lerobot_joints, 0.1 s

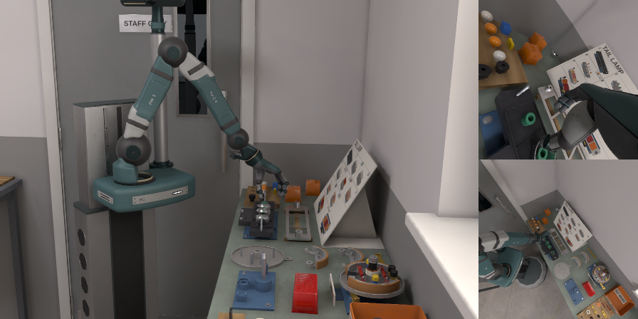R joints -60 17 133 -10 -15, 286 409 72, 17 -2 -99, 31 95 3, 59, tips 15 9 125, 24 83 125, 7 84 126. Torso joints 644. Base. Camera 1625 -812 627, -76 61 -23, 62 78 1
{"j1.pos": -60.3, "j2.pos": 17.0, "j3.pos": 132.7, "j4.pos": -9.5, "j5.pos": -14.9, "grip.pos": 62, "thumb_x.pos": 15.2, "thumb_y.pos": 9.4, "thumb_z.pos": 124.7, "index_x.pos": 23.7, "index_y.pos": 83.5, "index_z.pos": 125.5, "middle_x.pos": 6.7, "middle_y.pos": 83.6, "middle_z.pos": 125.5, "t1.pos": 644.5, "forward.pos": 0.0, "left.pos": 0.0, "turn_left.pos": 0.0}

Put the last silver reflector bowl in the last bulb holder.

{"j1.pos": -64.2, "j2.pos": 21.8, "j3.pos": 125.7, "j4.pos": -8.5, "j5.pos": -4.9, "grip.pos": 62, "thumb_x.pos": 15.2, "thumb_y.pos": 9.2, "thumb_z.pos": 124.7, "index_x.pos": 23.7, "index_y.pos": 83.9, "index_z.pos": 125.4, "middle_x.pos": 6.6, "middle_y.pos": 84.5, "middle_z.pos": 125.5, "t1.pos": 644.5, "forward.pos": 0.0, "left.pos": 0.0, "turn_left.pos": 0.0}
